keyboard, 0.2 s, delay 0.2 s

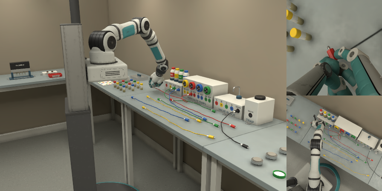R 65 534 2152, -28 77 58, 34 64 -69, 20, tips 0 30 91, 12 -4 147, -3 -9 128, 7 -13 110, -13 -3 148. Base. Camera 578, -1 27 96, 100 3 0

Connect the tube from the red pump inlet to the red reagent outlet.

> d3 r8 s5 k2 e11 z4
